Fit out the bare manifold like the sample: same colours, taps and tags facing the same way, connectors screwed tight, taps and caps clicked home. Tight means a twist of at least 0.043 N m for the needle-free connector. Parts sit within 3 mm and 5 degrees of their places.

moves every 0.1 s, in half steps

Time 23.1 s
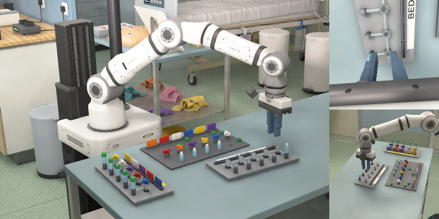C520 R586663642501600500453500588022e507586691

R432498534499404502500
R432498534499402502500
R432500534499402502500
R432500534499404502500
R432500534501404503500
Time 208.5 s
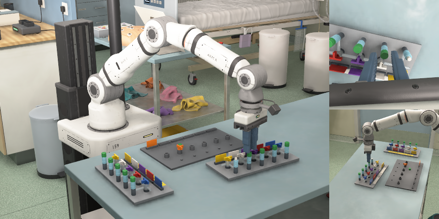C520 R564667619500600500432500426024e497585680

R500500500500500500476
hold
hold
hold
hold
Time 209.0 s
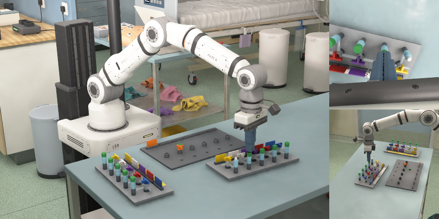C520 R564667619500600500432500426000e497585680

hold
hold
R500506500
R500510500
R499514502
R499516502
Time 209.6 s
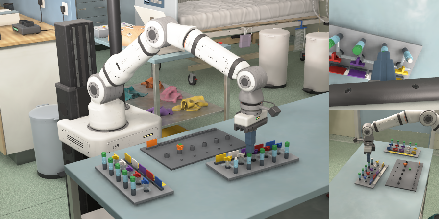C520 R564668619500600500432500426000e498585680

R499522502
R499528502
R500530500
R499532502
hold
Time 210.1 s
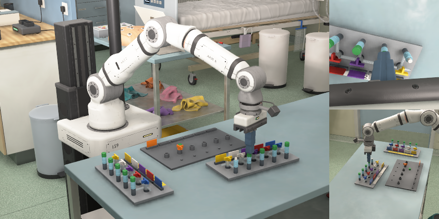C520 R564669619501600499432500426000e498585680

hold
R499512502
R497492503501500503524
R480474518
R460462538
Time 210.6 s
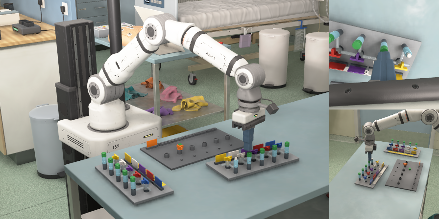C520 R561665621500600500432499426002e496583681

R433468562
R414486579
R405494588
R402496589
R404500590
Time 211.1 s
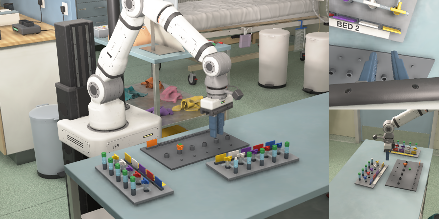C520 R538662642500600499432499427024e479562697

R404502590502502501500
R404508590
R408520585
R422546571
R441568555
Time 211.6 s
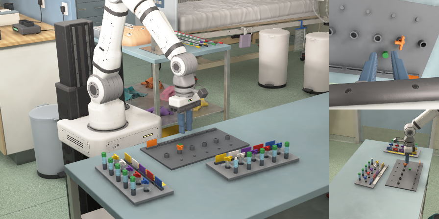C520 R514670663500600499431500427024e462552713

R466566532
R486548514
R497524503
R500508500
hold
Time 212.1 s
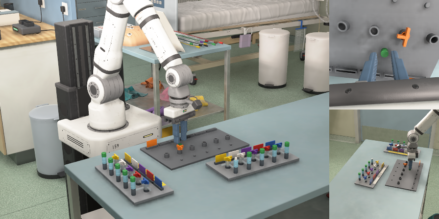C520 R511678666500600500431500427024e464553711

hold
R500510500
R498518499
R498522499
R500522500
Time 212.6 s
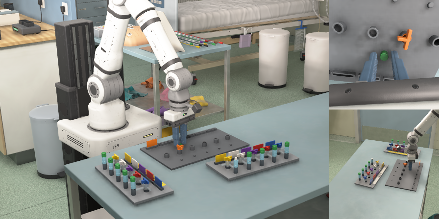C520 R511682666500600500431500427024e465554709

R500516500
hold
R500500500
R500500500500500500476
hold
R500500500
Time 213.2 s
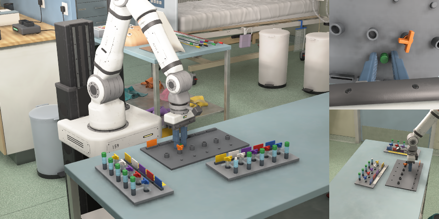C520 R511684666500600500431500427023e467554708

hold
hold
hold
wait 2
R500488500
R500472500
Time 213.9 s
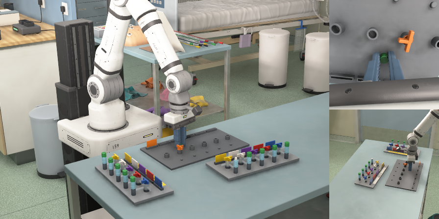C520 R511683666500600500431500427014e466554708

R505444493
R513422482
R531422458500502500500
R550438436
R564464415500502500500
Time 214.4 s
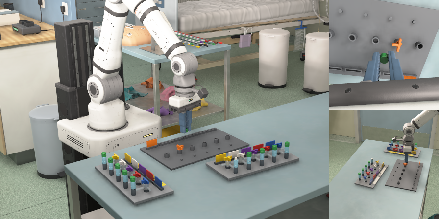C520 R516667660500600500431500428014e463553711

R573486404500504500500
R574498400
R576502401500504500500
R576502401498504499500
R576502401
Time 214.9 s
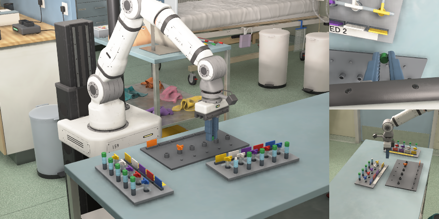C520 R538664632499600501429500430014e479565692

R573506404499502497500
R565512413499504497500
R547516439
R528518466
R512510485
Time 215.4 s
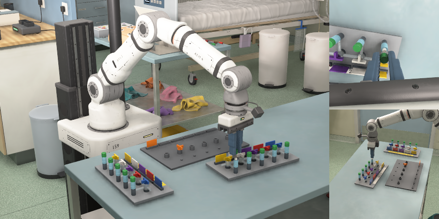C520 R553667614500600500427500431014e491581678

hold
R500500500
hold
hold
hold
R497506501
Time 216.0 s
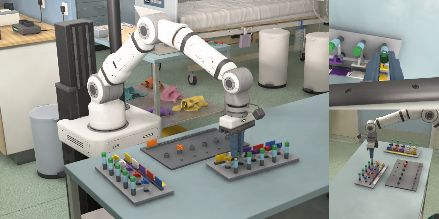C520 R553668613500600500427500431014e492582678

R497514501
R499516502
R500516500
R500516500
R500518500
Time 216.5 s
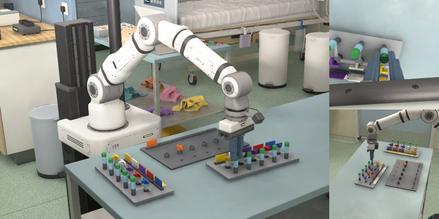C520 R553671613500600500427500431014e492583677

R500512500
R500514500
hold
hold
R500508500
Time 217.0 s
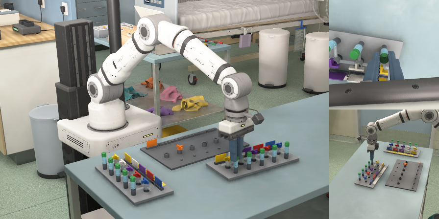C520 R553672613501600500427500431014e492583677

R500502500501500503510
R500500500
R500500500500500500500
hold
R500494500
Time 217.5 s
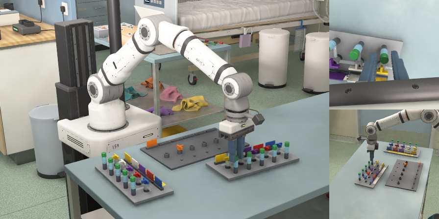C520 R553672613500600500427500431024e492583677

R500484500
R500464500500500500516
R500432504
R499402513
R496386533
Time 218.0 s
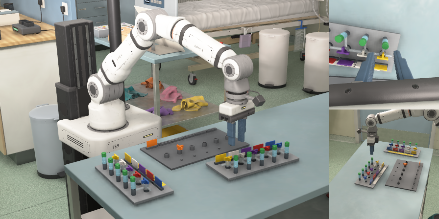C520 R553655615500600500427500431037e490579680

R492390555
R486420587
R485456614
R484486627
R484504622
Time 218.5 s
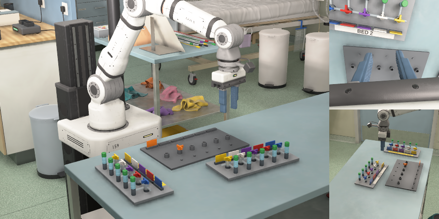C520 R549641642500600499427500431040e480563698

R486516589
R491520552
R498514523
hold
hold
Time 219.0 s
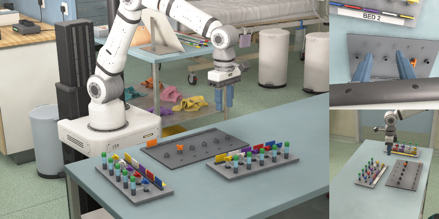C520 R547643652500600500427500431040e476558706

hold
hold
hold
hold
hold
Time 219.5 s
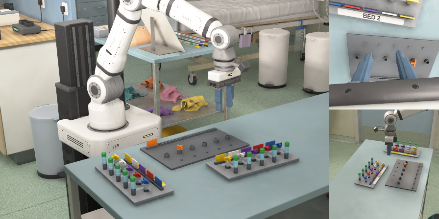C520 R547644652500600500427500431040e476558706

hold
hold
hold
hold
hold
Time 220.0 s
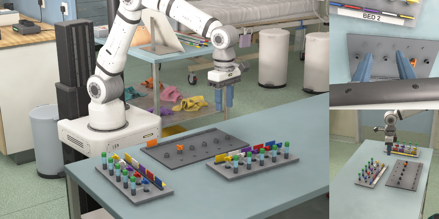C520 R547644652500600500427500431040e476558706

done
